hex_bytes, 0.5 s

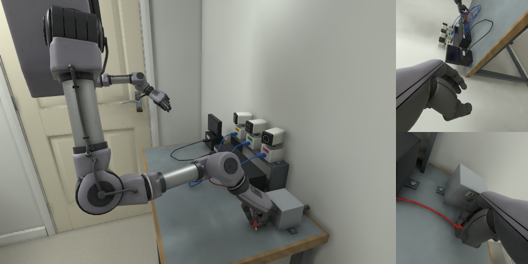R 177 498 508, 0 100 -4, 100 0 -8, 5, tips 15 38 123, 21 58 126, 5 58 125, -12 41 59, -27 38 54. L -199 362 1294, 51 81 29, -64 13 75, 29, tips 15 -25 124, 22 -69 125, 5 -69 125, -11 -40 66, -27 -38 59. Base. Camera 514, 0 37 93, 100 0 0

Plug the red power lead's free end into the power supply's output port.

7B87985E179877C5D7FFF8008008008008008008008008007FE80F7E67FF80F7DD800800800800800800B1C800800800800800800800800800800800800800800800800800800
